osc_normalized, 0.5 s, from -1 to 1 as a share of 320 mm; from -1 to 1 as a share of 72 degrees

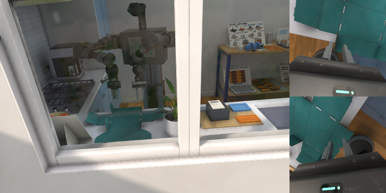R 487 -123 111, 25 10 -96, -47 -86 -21, 30. L 430 51 93, 41 11 -91, 28 -96 1, 30. Base. Camera 1764 536 779, -85 -29 -43, -28 96 -9

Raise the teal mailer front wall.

[-0.037, 0.005, -0.026, 0.229, -0.099, -0.502, 0.45, 0.001, 0.001, 0.001, 0.005, -0.002, -0.003, 0.45, 0.000, 0.000, 0.000]
